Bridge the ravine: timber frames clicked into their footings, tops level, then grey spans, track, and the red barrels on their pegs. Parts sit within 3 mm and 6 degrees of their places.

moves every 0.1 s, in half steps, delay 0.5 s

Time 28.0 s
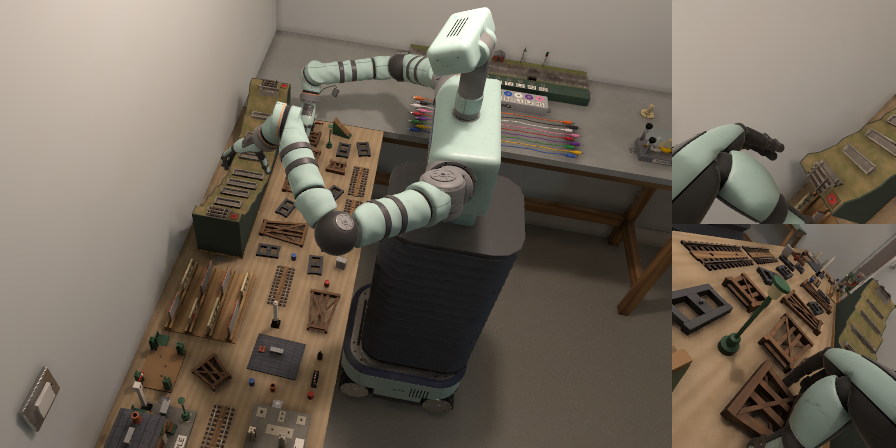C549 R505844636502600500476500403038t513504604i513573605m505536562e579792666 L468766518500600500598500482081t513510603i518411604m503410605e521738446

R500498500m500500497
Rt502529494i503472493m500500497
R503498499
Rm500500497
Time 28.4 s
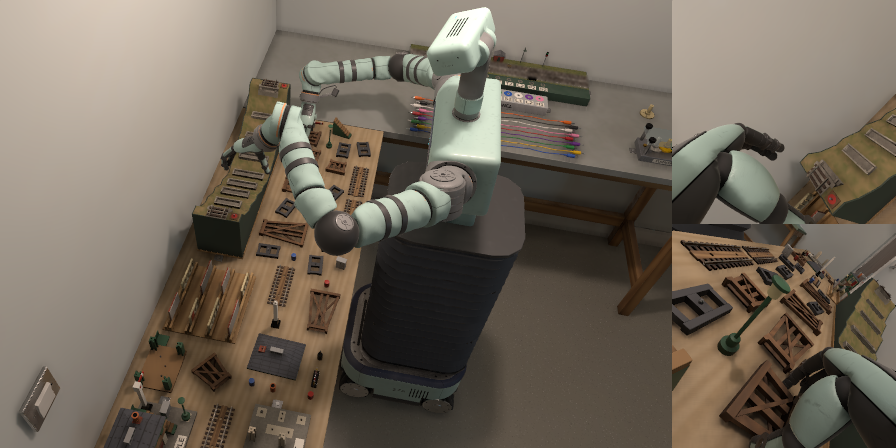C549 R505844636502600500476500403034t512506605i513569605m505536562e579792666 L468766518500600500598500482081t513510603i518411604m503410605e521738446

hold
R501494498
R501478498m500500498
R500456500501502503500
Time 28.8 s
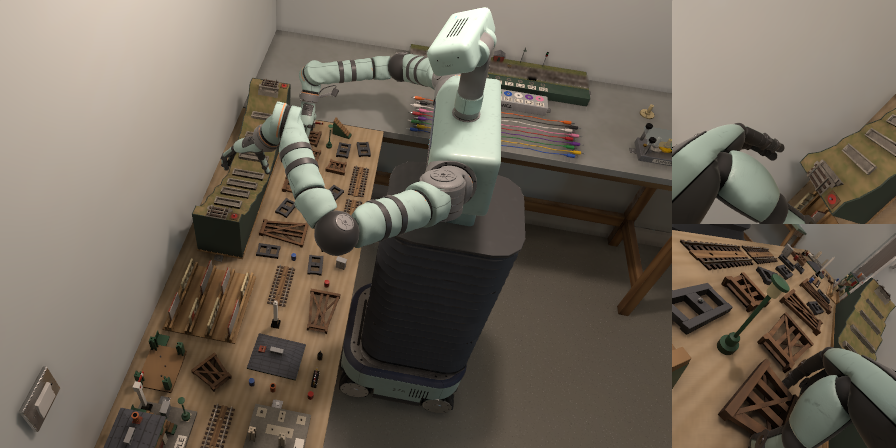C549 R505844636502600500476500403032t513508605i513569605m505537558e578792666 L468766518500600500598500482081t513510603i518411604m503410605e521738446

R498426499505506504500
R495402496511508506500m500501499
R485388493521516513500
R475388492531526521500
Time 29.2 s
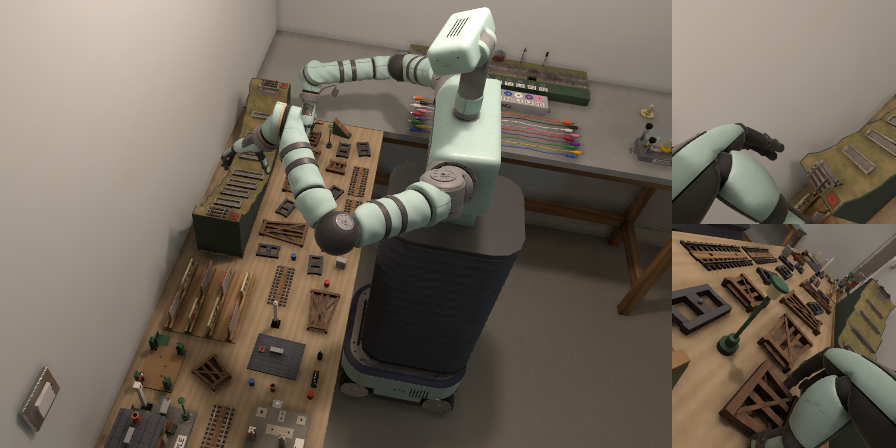C549 R505844635502600500476500403032t513508604i512569605m505537555e578792666 L468766518500600500598500482081t513510603i518411604m503410605e521738446

R472406490538532524500e486452510
R468428489540534526500
R465448490542534527500
R465464490542534527500
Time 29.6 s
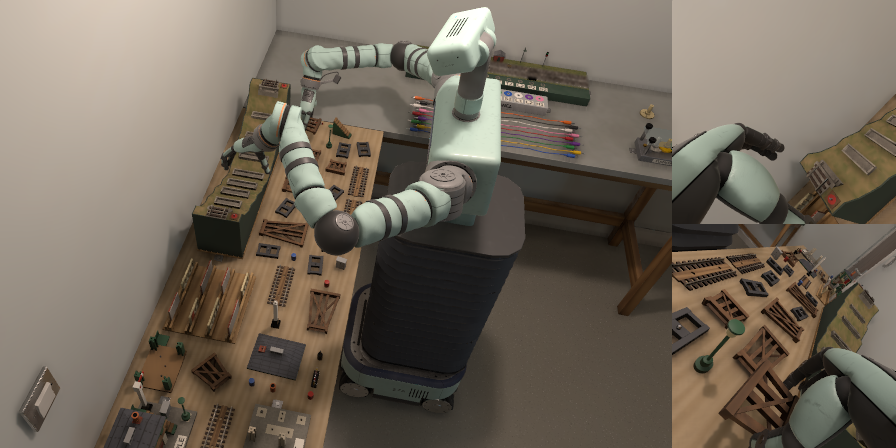C549 R503827636498600507471506404033t513508604i512569605m505537554e579784670 L468766518500600500598500482081t513510603i518411604m503410605e521738446

R465476490542534527500
R467482491542534527500
R465488490542534527500
R465496492543534527500
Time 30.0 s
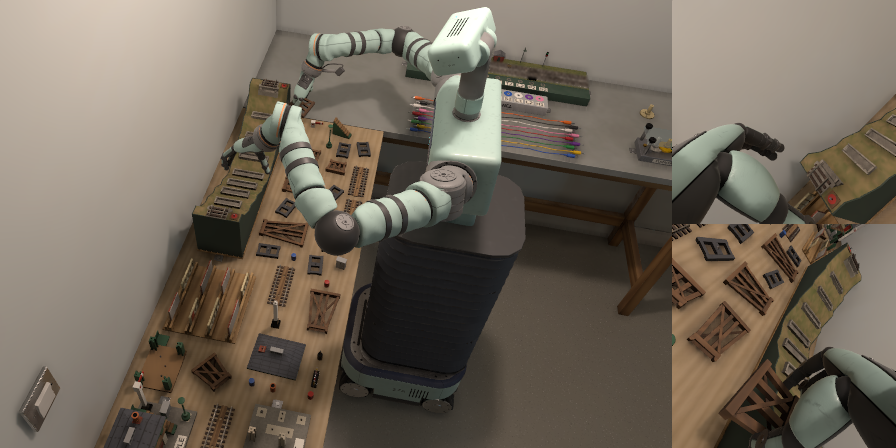C549 R496808635485592537447524419033t513508604i512569605m505538553e577773673 L468766518500600500598500482081t513510603i518411604m503410605e521738446

R465502492543534527500
R465506492542534527500
R462510493543534527500
R464516494544534526500
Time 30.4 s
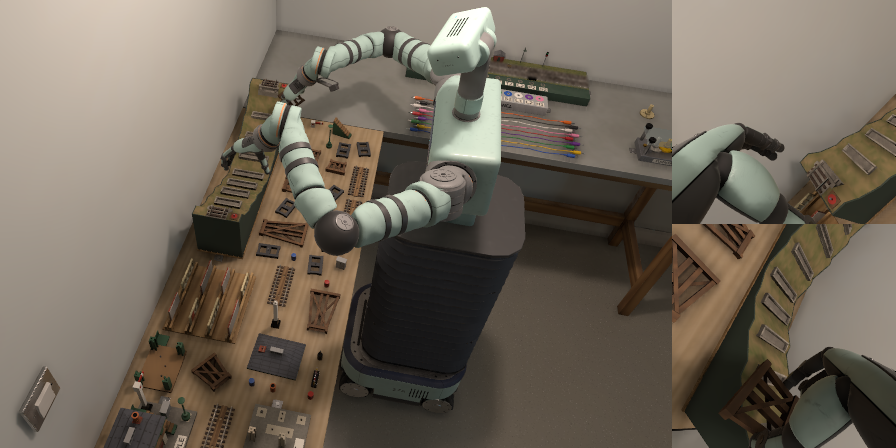C549 R488803634482572568423533445033t513508604i512569605m505538553e567771668 L468766518500600500598500482081t513510603i518411604m503410605e521738446

R464522494544534526500
R463526496542534525500
R472528497535528522500t500528495m500500499
R480526497528520516500
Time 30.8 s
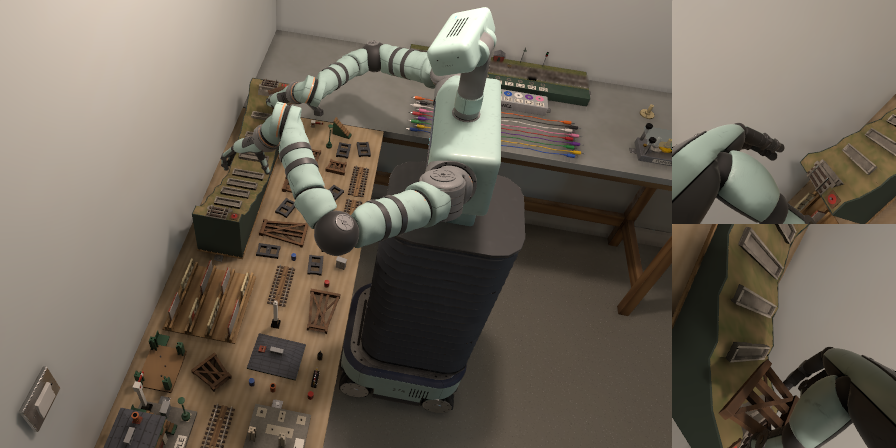C549 R479803633491543590406527478033t513508604i512569605m505538553e554777657 L468766518500600500598500482081t513510603i518411604m503410605e521738446

R487522500520514511500
R495518503509508505500
hold
R503502503500500500500
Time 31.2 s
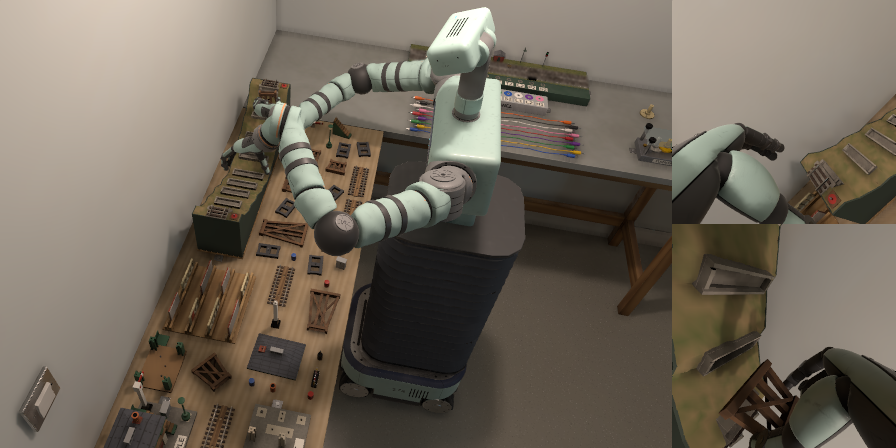C549 R471806632510513599401510509033t513508604i512569605m505538553e544785639 L468766518500600500598500482081t513510603i518411604m503410605e521738446

hold
hold
R504498501
hold
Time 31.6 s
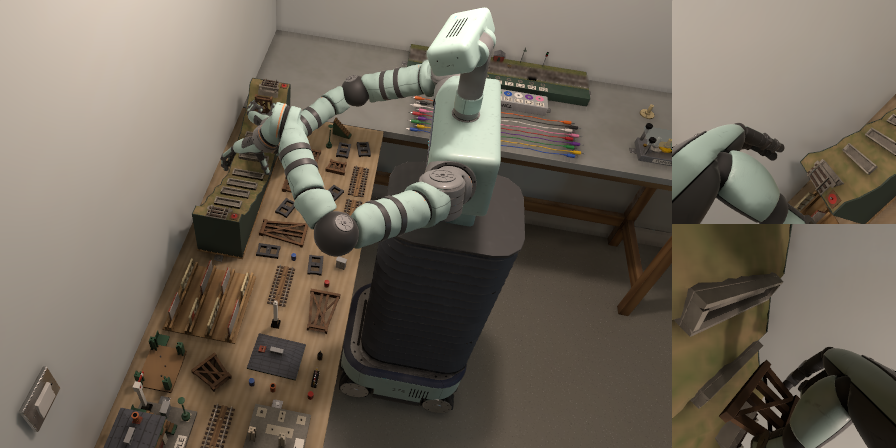C549 R468810632519502598402501519033t511508604i512569605m505538552e540788627 L468766517500600500598500482081t513510603i518411604m503410605e521738446

R504500501
R501506503499500502500
R499512502
R500514500497498501500t503529495
R502512501
R504510501
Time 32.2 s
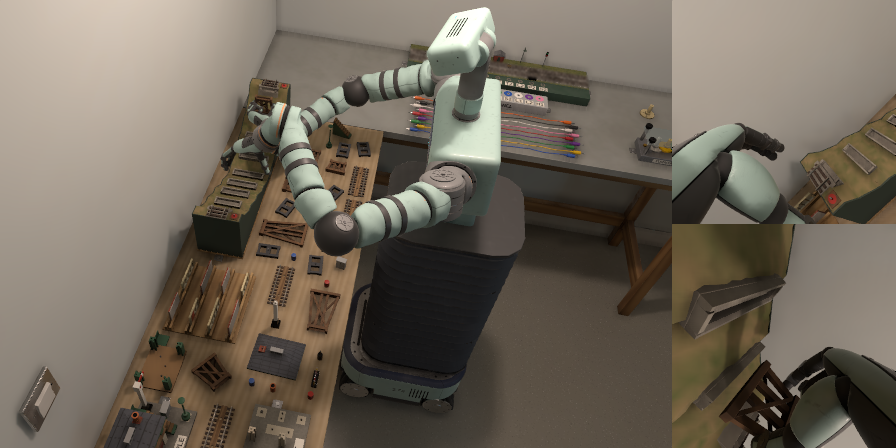C549 R468811632518502598402501518033t511507604i512569605m505538552e540788627 L468766517500600500598500482081t513510603i518411604m503410605e521738446

hold
R504500501
hold
hold
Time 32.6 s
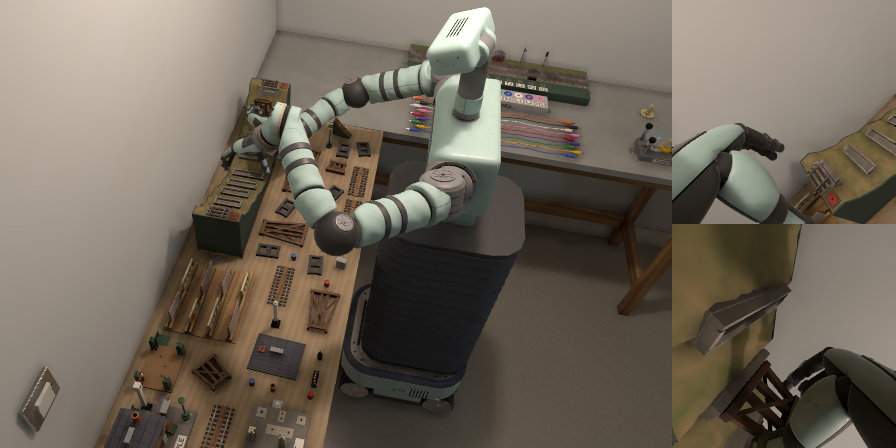C549 R468813632518503598402500518033t511507604i512569605m505538552e540789626 L468766517500600500598500482081t513510603i518411604m503410605e521738446

Rt502522497i503479496
R501496503t501508500i501493500
R504494501t500499500i500501500
R504494501i500501500
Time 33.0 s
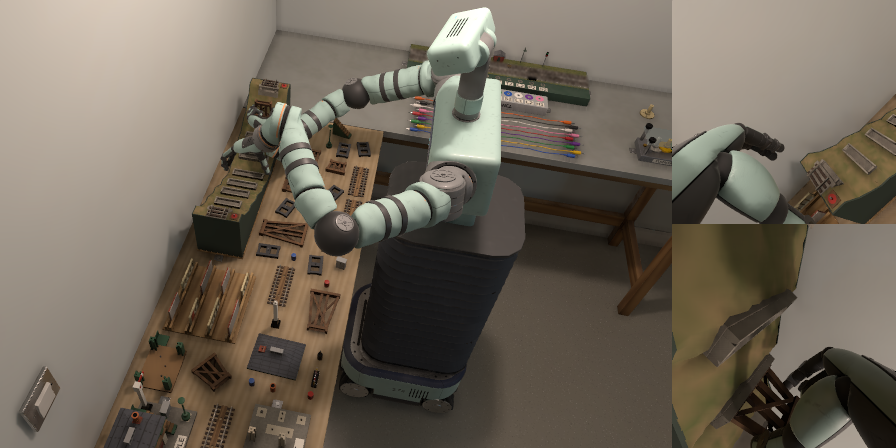C549 R468815632518504598402500518033t511507605i512569605m505538552e540789626 L468766517500600500598500482081t513510603i518411604m503410605e521738446

R504492501t500499500i500502500
R502486501t500498500i500502500
R502464501t501495500i500505500m500500502
R504440499499496496500i500506500m500499505
R508418496498482487500t501497500i501504500m500498506e501462553
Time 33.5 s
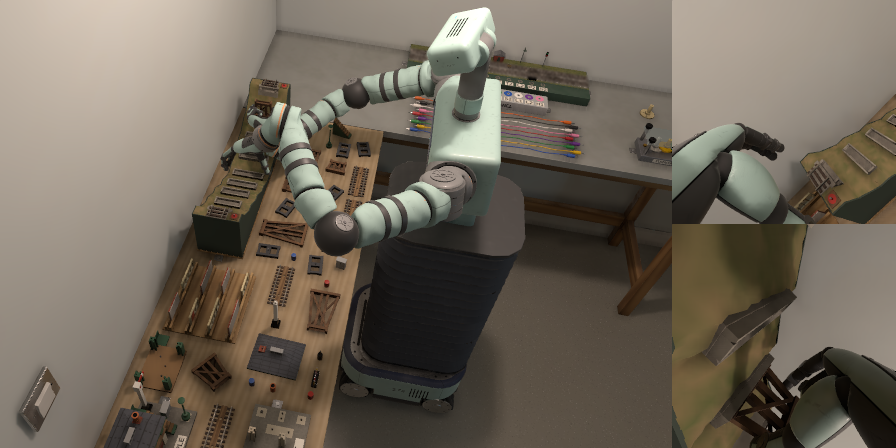C549 R468815632518504598402500518036t511506605i512570605m505538552e540789626 L468766517500600500598500482081t513510603i518411604m503410605e521738446

R513408494496470480500t501500500m500499506e503444571
R518424491495462471500m500500505
R520448490493456466500
R525472489493454466500
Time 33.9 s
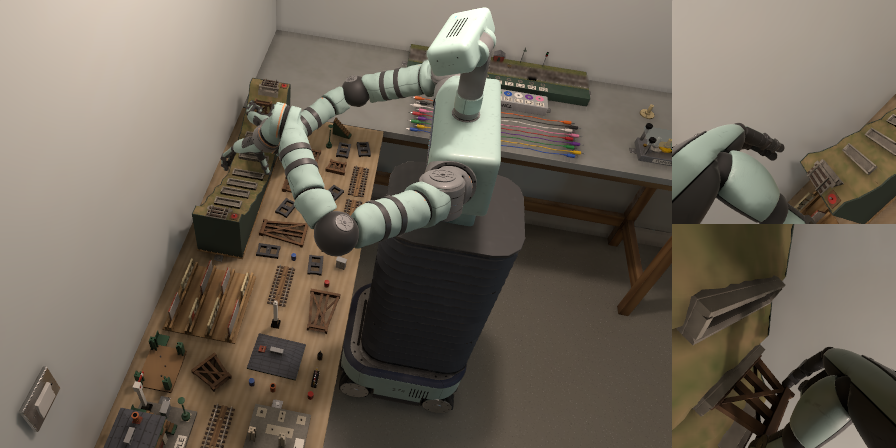C549 R468810632517504598401500517041t511502605i512574605m505537553e540788627 L468766517500600500598500482081t513510603i518411604m503410605e521738446

R527486488493454466500
R530496487491454463500m500500501
R532502488491454463500
R534508488491454463500
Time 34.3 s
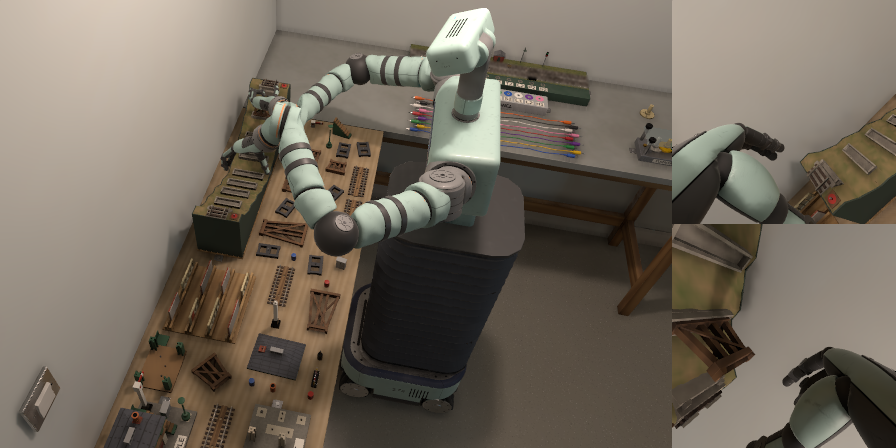C549 R469793631494506600402519492043t513501605i513577605m505536561e542779641 L468766518500600500598500482081t513510603i518411604m503410605e521738446

R535514489491452463500
R537518489491452463500
R538520488491454463500
R540524488491454465500
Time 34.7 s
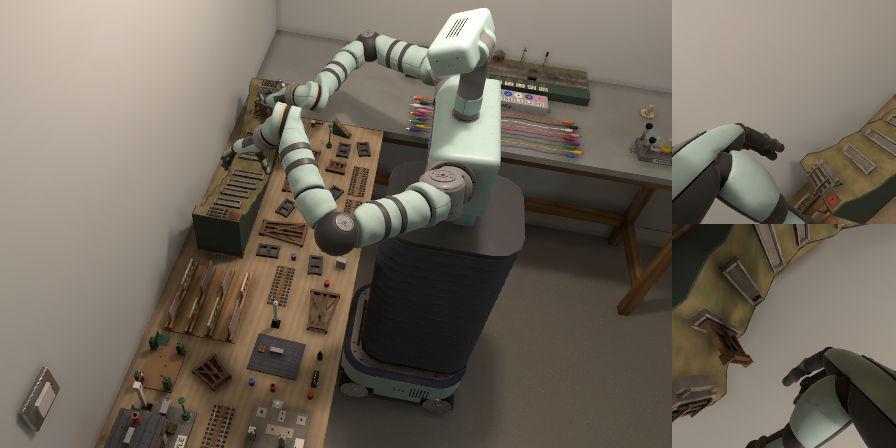C549 R474792627462518591419541458043t513501605i513577605m505536562e549767655 L468766518500600500598500482081t513510603i518411604m503410605e521738446

R541526486491452465500
R541526486491454463500
R542528487491456463500
R544532488491456465500
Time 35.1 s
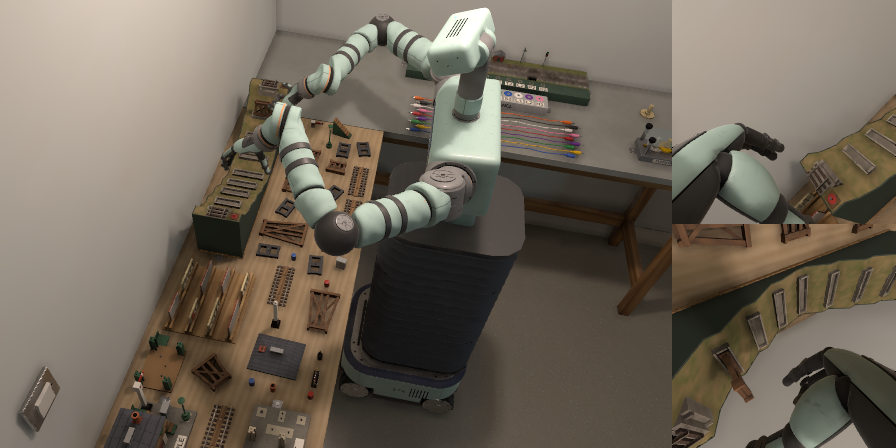C549 R481796624440536572452556433043t513501605i513577605m505536562e559759665 L468766518500600500598500482081t513510603i518411604m503410605e521738446

R544534488491454465500
R547534486491454465500
R548536484491454463500
R550540483491452463500
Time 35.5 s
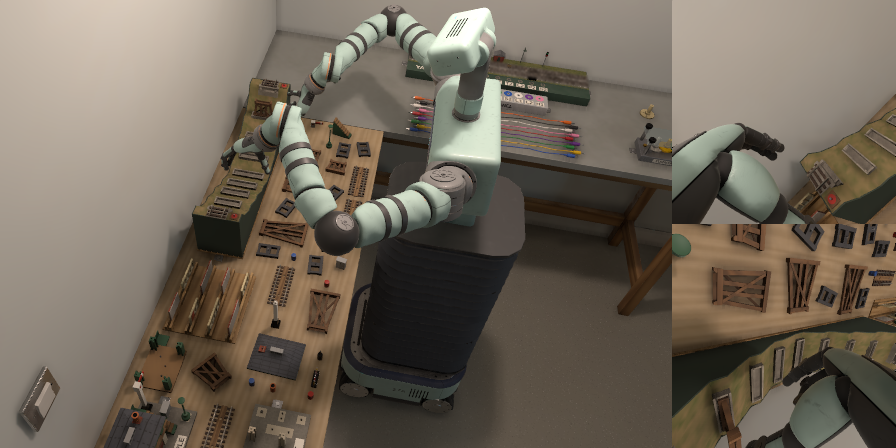C549 R489803620432556547494559420043t513501605i513577605m505536562e567754671 L468766518500600500598500482081t513510603i518411604m503410605e521738446

R553542482491452463500
R556544483493454464500
R557546481493454464500
R560548480493454464500
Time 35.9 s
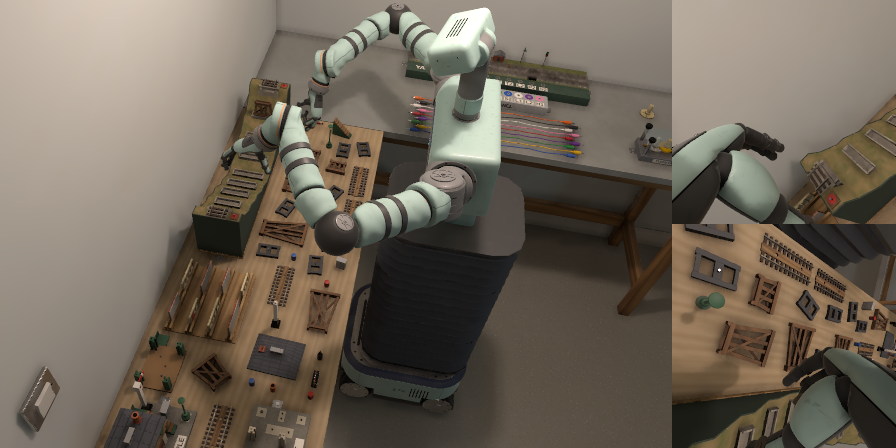C549 R500811617438576519536550422043t513501605i513577605m505536562e570753672 L468766518500600500598500482081t513510603i518411604m503410605e521738446

R562550479493454466500
R557548481493460470500
R549542485494466475500
R537532489498476482500
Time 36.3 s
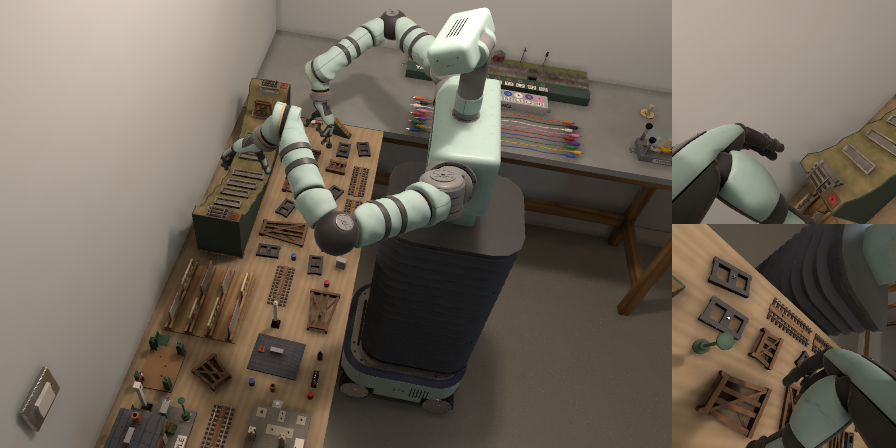C549 R512821612458591495573531439043t513501605i513577605m505536562e567757671 L468766518500600500598500482081t513510603i518411604m503410605e521738446

R523524493499486489500e482514483
R512512496500494494500
hold
hold
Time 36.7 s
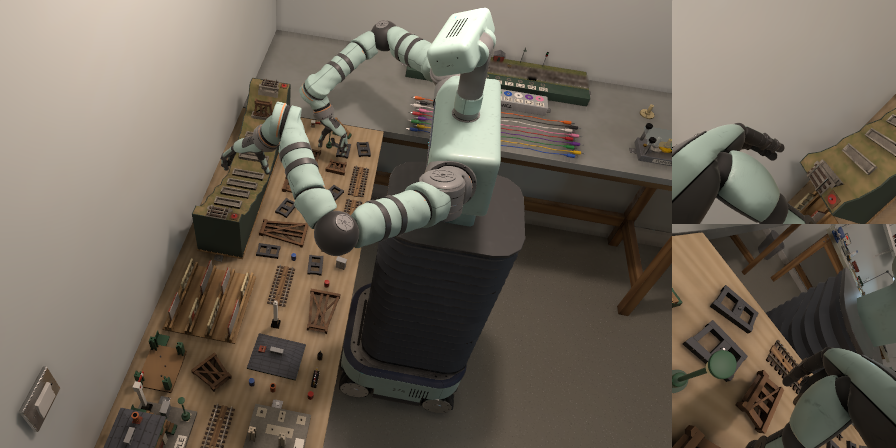C549 R525833608485597480594507466043t513501605i513577605m505536562e561765666 L468766518500600500598500482081t513510603i518411604m503410605e521738446

hold
hold
R502506501499500502500
R504516501
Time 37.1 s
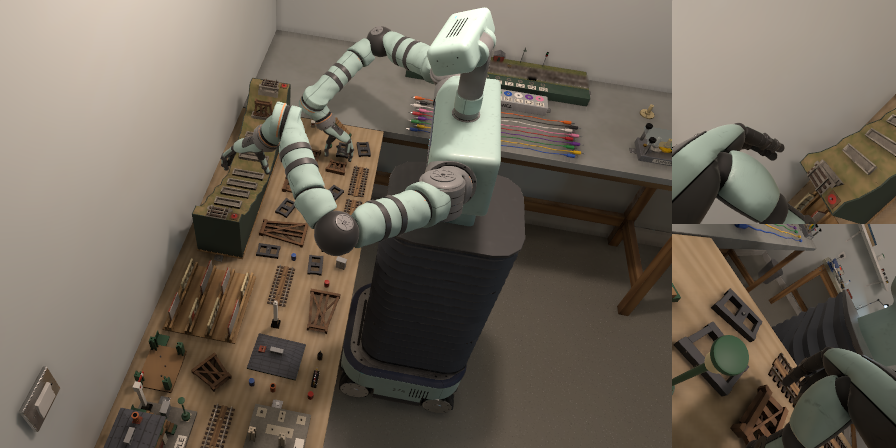C549 R529838606495597478597499475043t513501605i513577605m505536562e558768664 L468766518500600500598500482081t513510603i518411604m503410605e521738446

R504522501
R502522501
R502518501
R503512499
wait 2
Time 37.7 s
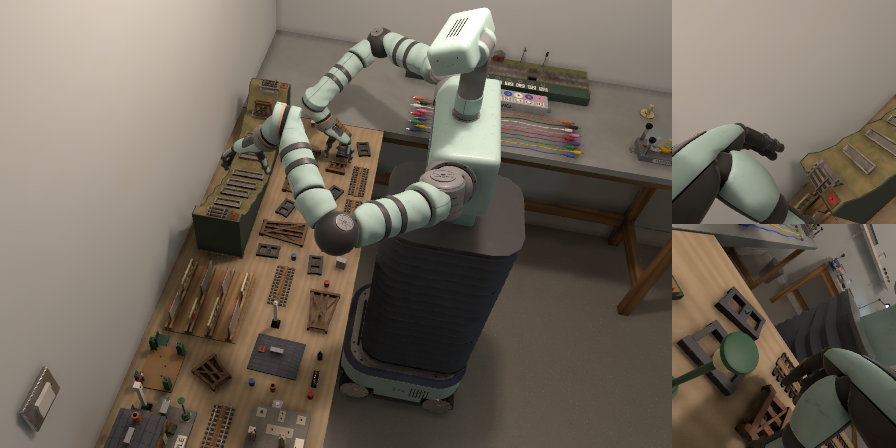C549 R529840606494597478597500475043t513501605i513577605m505536562e559770663 L468766518500600500598500482081t513510603i518411604m503410605e521738446

hold
Rt500504500i500494500
hold
Rt500504500i500494500
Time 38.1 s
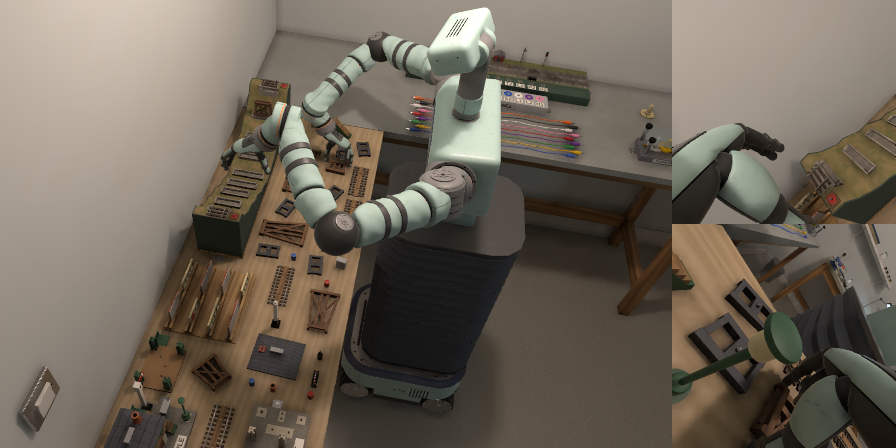C549 R530844607494597478597500475043t513501605i513577605m505536562e559773663 L468766518500600500598500482081t513510603i518411604m503410605e521738446

Rt500504500i500495500
Ri500495500
Rt500499500i500499500
Rt501509500i501489500m500500499
Rt501521498i502480497m500500497
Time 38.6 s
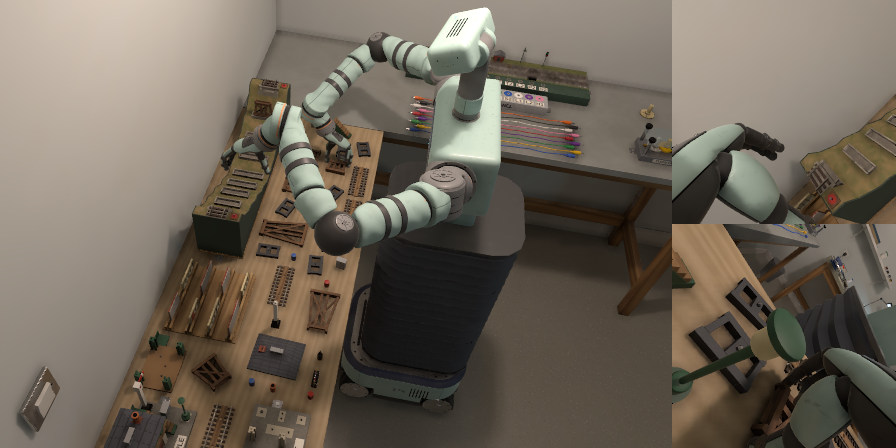C549 R530844606494597478597500475037t513504605i513572605m505536562e559773663 L468766518500600500598500482081t513510603i518411604m503410605e521738446

Rt502529495i503473494
Rm500500497
Rt502529495i503472493m500500497
hold
Rm500500497
hold
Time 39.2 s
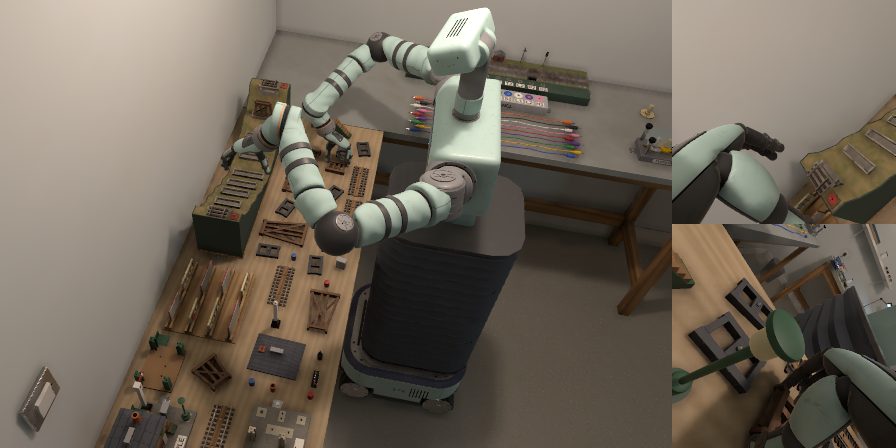C549 R530844606494597478597500475032t513507605i513568605m505536561e559773663 L468766518500600500598500482081t513510603i518411604m503410605e521738446

hold
R509486499t502529494m500500498
R520472496
R532454494
R541440493m500501499
R539442492
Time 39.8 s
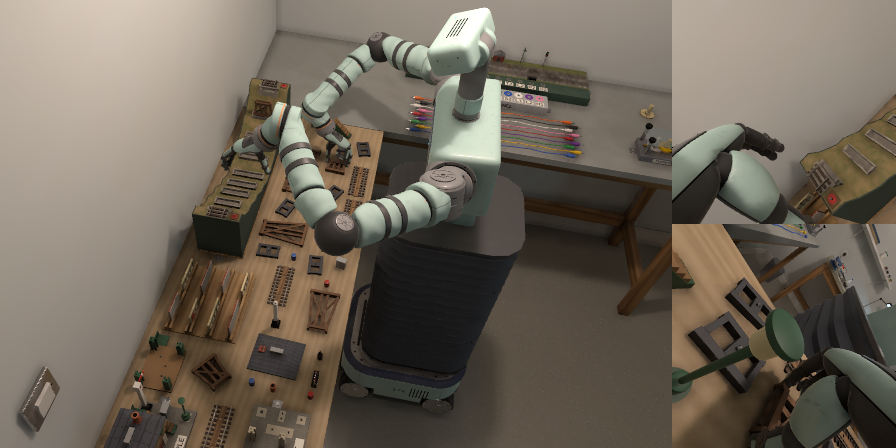C549 R530844606494597478597500475032t513508605i514568605m505536556e559773663 L468766518500600500598500482081t513510603i518411604m503410605e521738446

R530454493
R516474497
R507490498
hold
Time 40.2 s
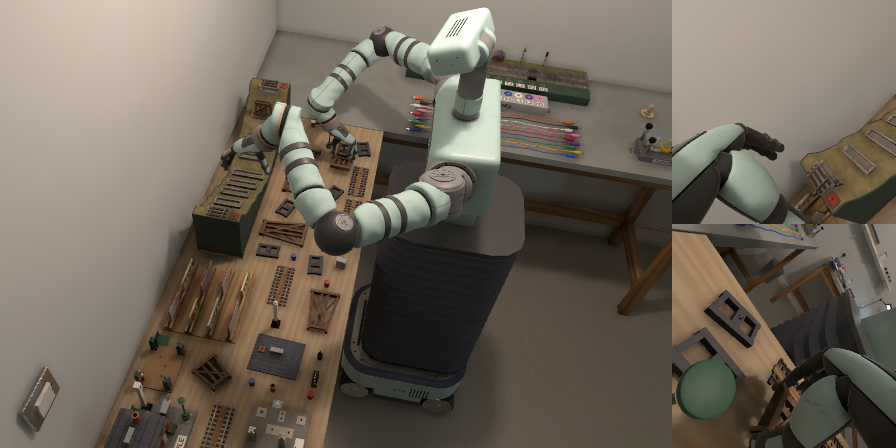C549 R534837606494597478597501475032t513508605i514568606m505536554e561769665 L468766518500600500598500482081t513510603i518411604m503410605e521738446

hold
hold
hold
B500503500
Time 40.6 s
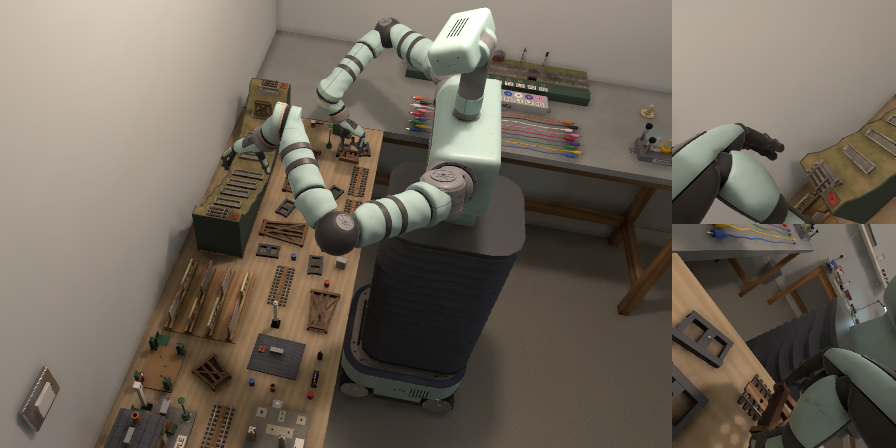C549 R539829605494597478597501475032t513508605i514568606m505537553e564763668 L468766518500600500598500482081t513510603i518411604m503410605e521738446

B500512500
B500525500
B501537500
B501548499
B501556499
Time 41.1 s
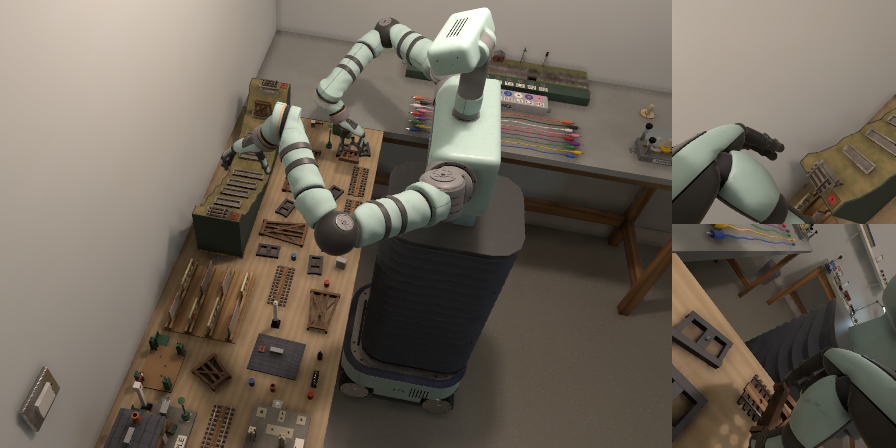C549 R539829605494597478597500475032t513508605i514568606m505537553e564763668 L468766518500600500598500482081t513510603i518411604m503410605e521738446

B501561500
B501562500
B501561499
B501557499
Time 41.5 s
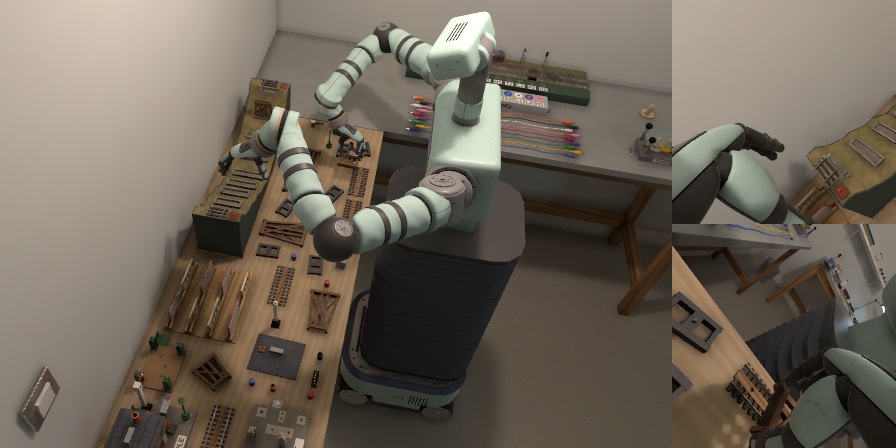C549 R538830596494597477597500475032t513508605i514568606m505537553e562763658 L466765510500600499598500482081t513510603i518411604m503410605e519738436

B500551500
B500542500
Rt503528495m500501499 B500530500
B500517500
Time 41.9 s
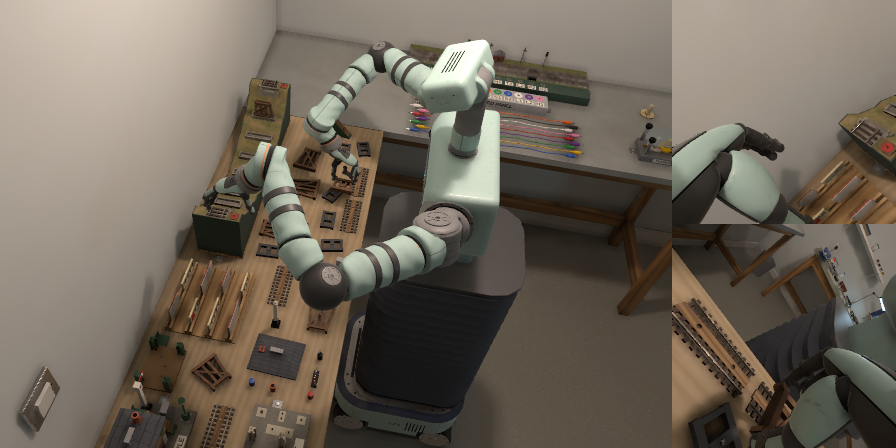C549 R532829569494597478597500475032t513508605i514568606m505537553e557763633 L461766482500600500598500482081t513510603i518411604m503410605e514738411

hold
hold
hold
hold
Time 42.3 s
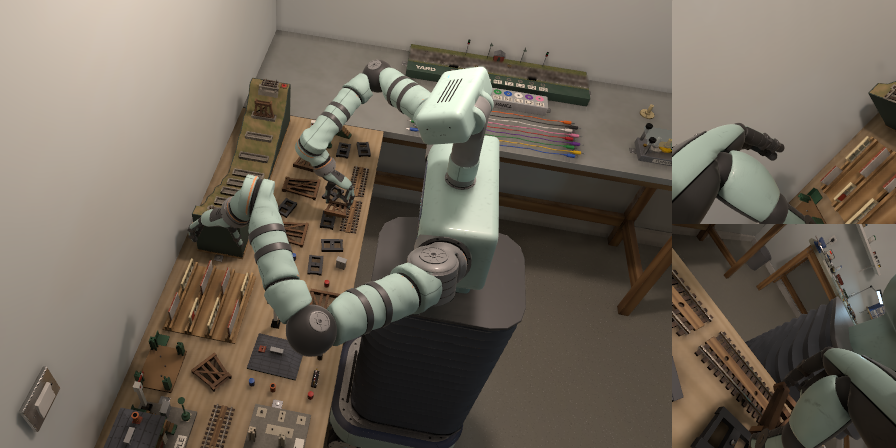C549 R528829547494597479597500475032t513508605i514568606m505537553e553763611 L456766460500600501598500482081t513510603i518411604m503410605e509738389

hold
hold
hold
hold
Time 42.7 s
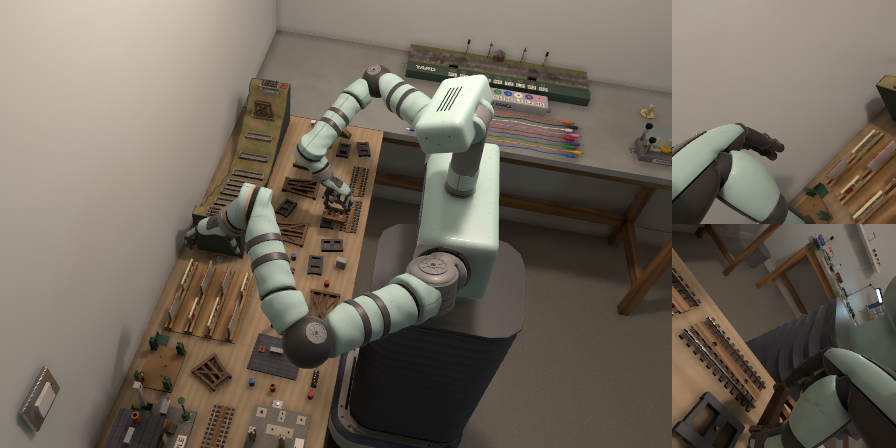C549 R528829544494597478597500475033t514508605i514568606m505538553e553763607 L456766457500600500598500482081t513510603i518411604m503410605e508738386

hold
R501482503499508497500
R498468499498518493500
R495464496499530489500
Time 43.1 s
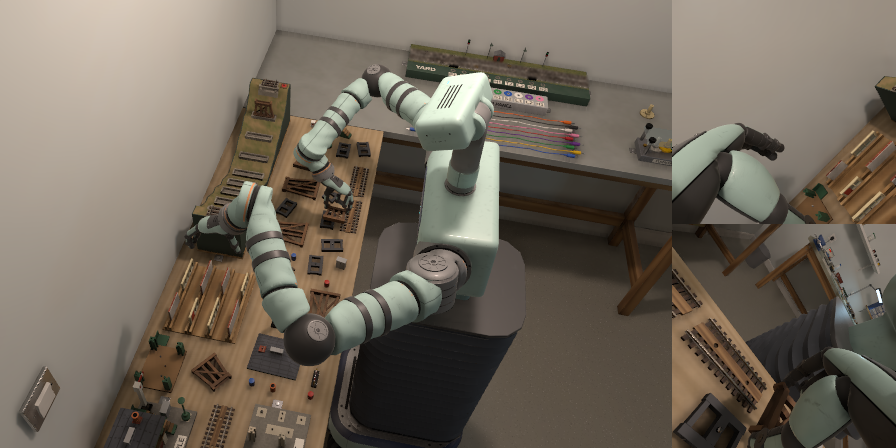C549 R527829543494597478597500475033t514508605i514568606m505538553e552763607 L456766457500600500598500482081t513510603i518411604m503410605e508738385

R492464497499540485500
R490464499496548480500
R489466501497552478500
R489470501497554478500
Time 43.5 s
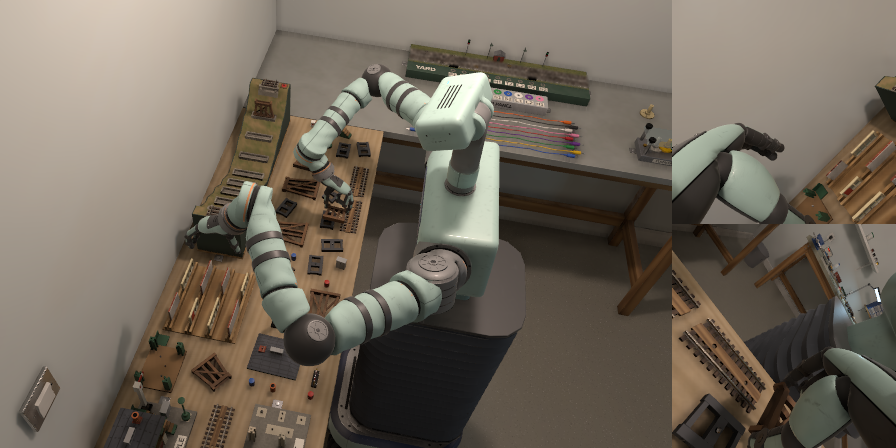C549 R527828544494597478596499472033t514508605i514568606m505538553e553762607 L456766457500600500598500482081t513510603i518411604m503410605e508738385

R487472500495556477500
R485472499495554477500
R485472499495554477500
R485474499496554475500
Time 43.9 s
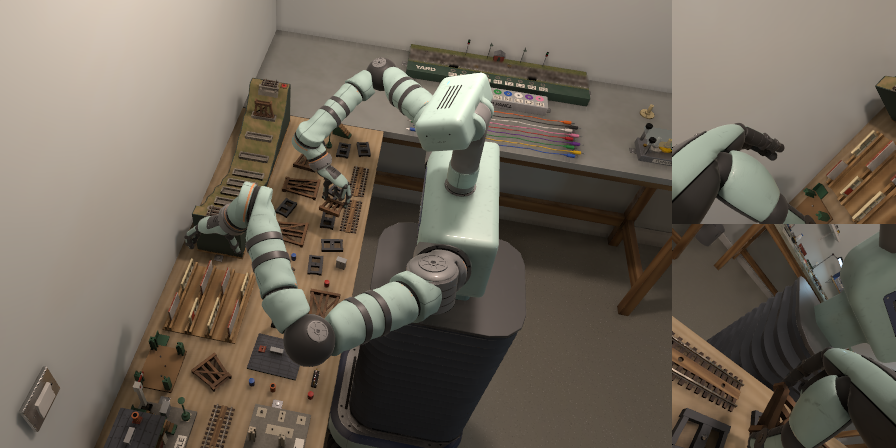C549 R526820543499597478583488446033t514508605i514568606m505538553e556759610 L456766457500600500598500482081t513510603i518411604m503410605e508738385

R485474499496554475500e532502513
R484474499495554477500e532508511
R484474499493552477500e532502511
R484472499492552474500e527498507
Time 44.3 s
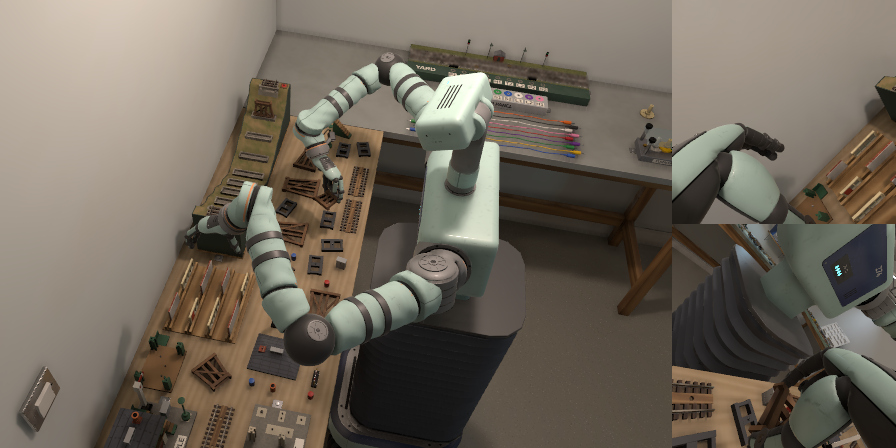C549 R522814543506596474551475418033t514508605i514568606m505538553e561756612 L456766457500600500598500482081t513510603i518411604m503410605e508738385

R482474498492552474500e527506507
R479474499494552475500e531508508
R479474499492552474500e531510508
R477470500489552475500e526512505
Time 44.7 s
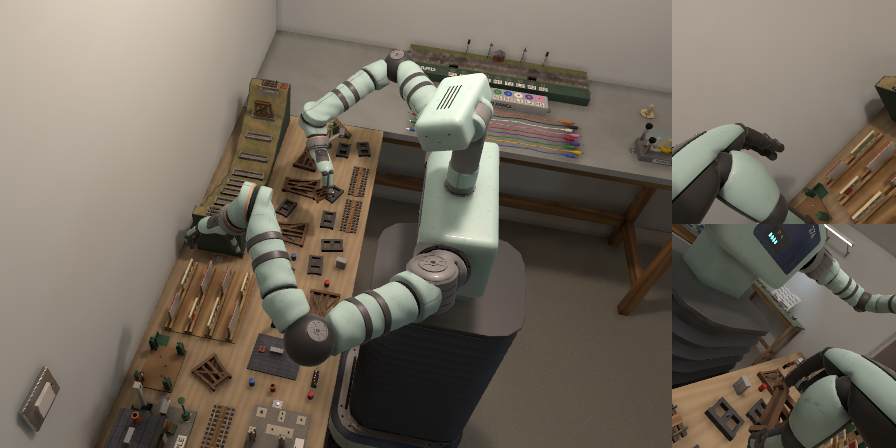C549 R519809543512594467508466406033t514508605i514568606m505538553e568756615 L456766457500600500598500482081t513510603i518411604m503410605e508738385

R475472500489552475500e522510503
R473470499488552473500
R472470497486552472500
R467468497484550473500
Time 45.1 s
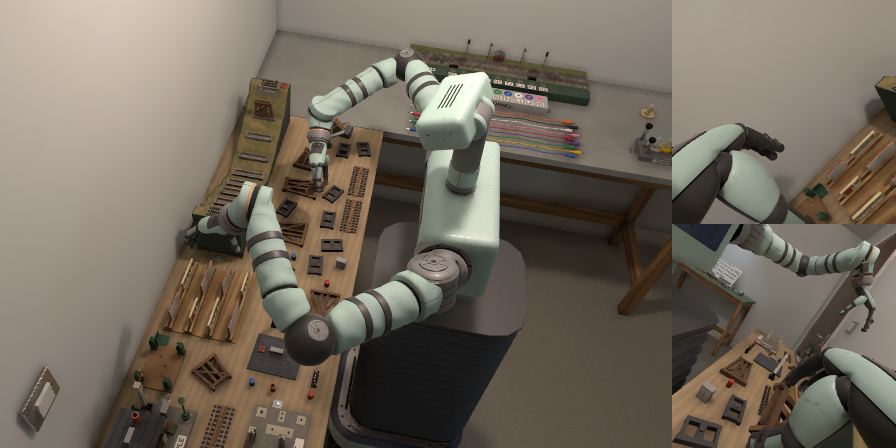C549 R514804543515589457465464414033t514508605i514568606m505538553e575756617 L456766457500600500598500482081t513510603i518411604m503410605e508738385

R463468498481548475500
R456466498479548474500
R451462496475548473500
R442460497470546475500
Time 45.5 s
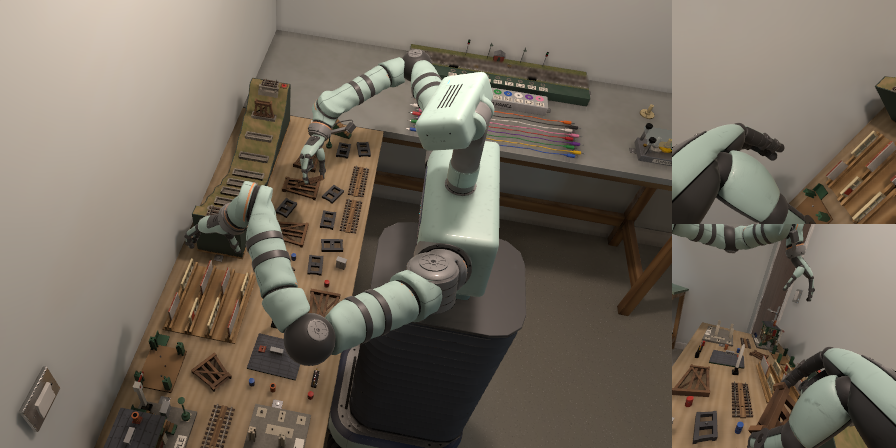C549 R508797542513582444428470438033t514508605i514568606m505538553e580756618 L456765457500600500598500482081t513510603i518411604m503410605e508738385

R429460497465542478500
R411462495462536481500
R393470493458530486500
R382492492460520495500
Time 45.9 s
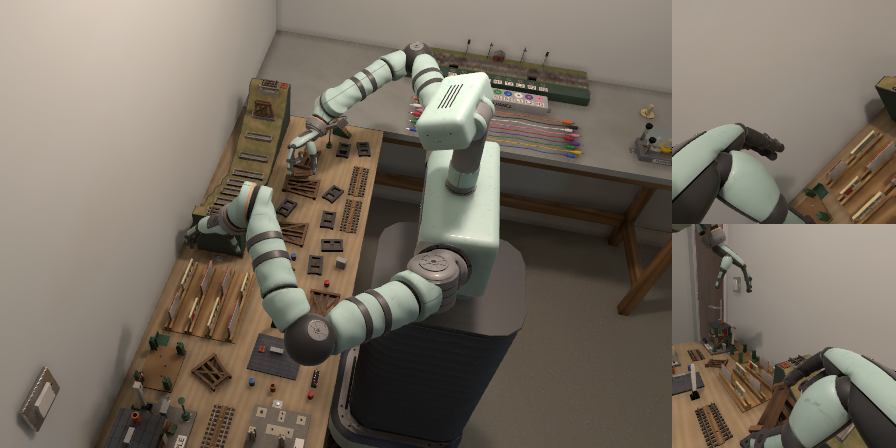C549 R499791542506571430406481473033t514508605i514568606m505538553e579749618 L456766457500600500598500482081t513510603i518411604m503410605e508738385

R382520492466512501500
R401558494478508503500e432626452
R425588496487504502500e449622445
R455596495493502502500
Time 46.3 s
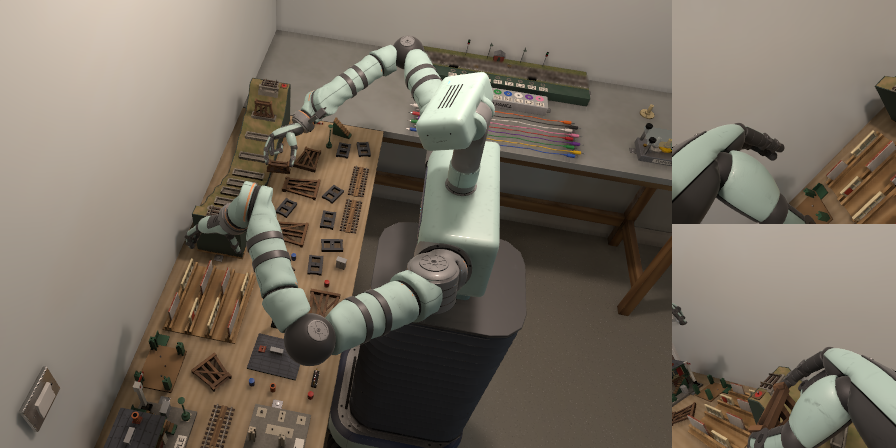C549 R483782541493551414400497506033t514508605i514568606m505538553e570745615 L456766457500600500598500482081t513510603i518411604m503410605e508738385

R480590497
R494566498
R500540500
R502518501
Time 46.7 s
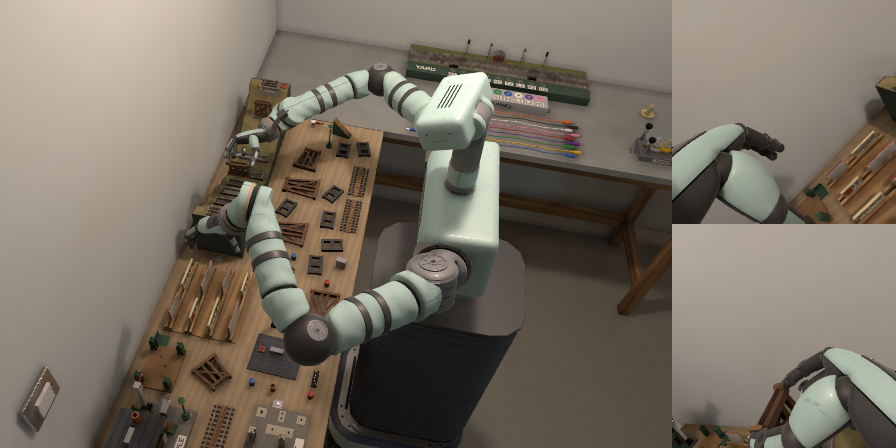C549 R457786539485529406401502516033t514508605i514568606m505538553e554766607 L456766457500600500598500482081t513510603i518411604m503410605e508738385

hold
hold
R503498499
hold
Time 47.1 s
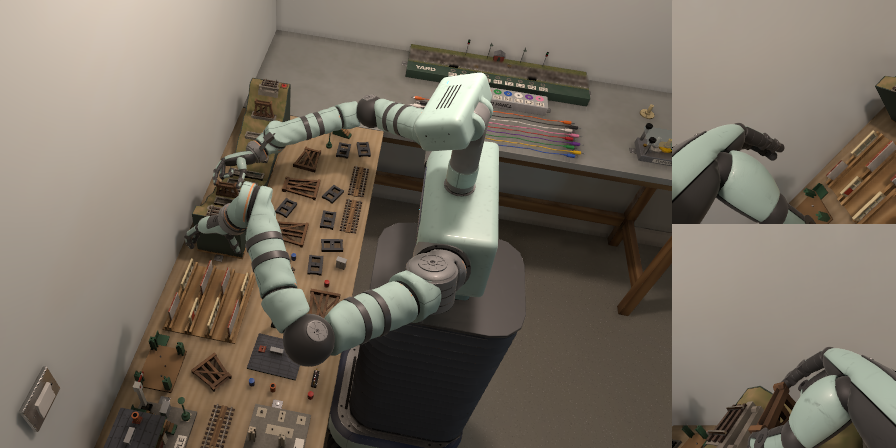C549 R450804538484526405401502517033t514508605i514568606m505538553e550785598 L456766457500600500598500482081t513510603i518411604m503410605e508738385

R503502499499502502500
R503508497
R503510497
R503510499
R503508499
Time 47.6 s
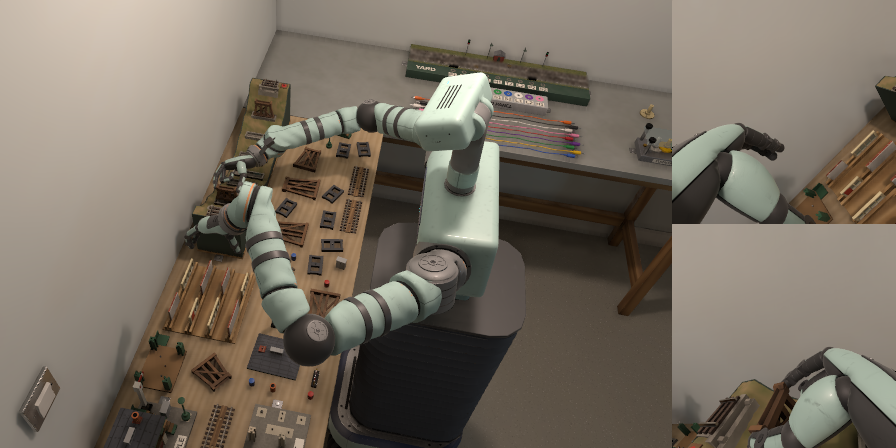C549 R450807538484526405401502517033t514508605i514568606m505538553e550787597 L456766457500600500598500482081t513510603i518411604m503410605e508738385

R503504499499500502500
hold
hold
hold
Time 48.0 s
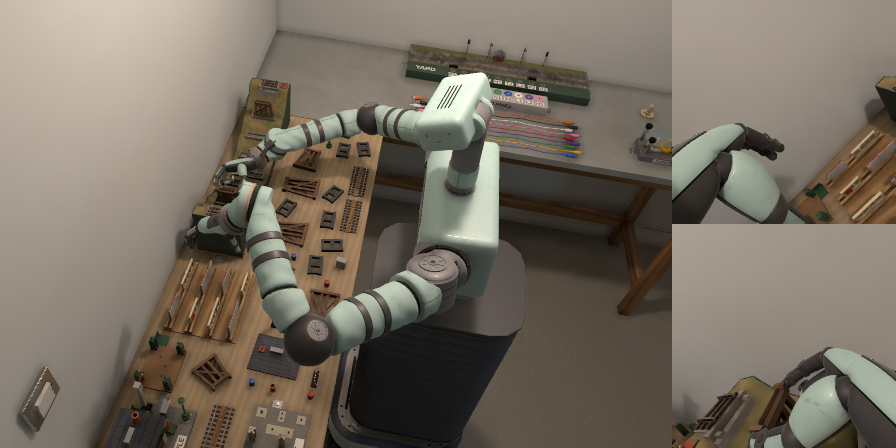C549 R450809538483526405402501518033t514508605i514568606m505538553e551789596 L456766457500600500598500482081t513510603i518411604m503410605e508738385

Rt500515499i500485498
R503496499t499500500i500499500
R503494499t500499500i500501500
R503494499t500499500i500502500
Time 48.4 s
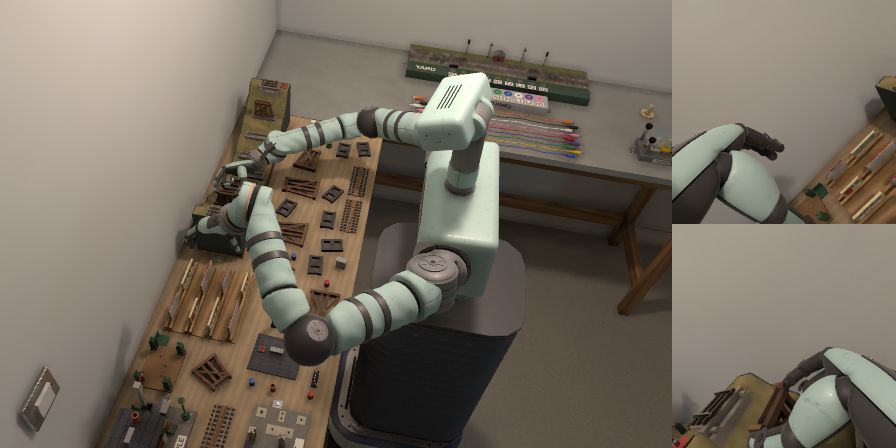C549 R450810538483525405402500518033t515508605i514568606m505538553e551791595 L456766457500600500598500482081t513510603i518411604m503410605e508738385

R503492499t500499500i500502500
R505488504501500498500t500498500i500502500
R515480518510500497500t500493500i500508500m500499504
R531476540523500495500t499491500i499510500m500500505
R551484566537498491500t499494500m500500505
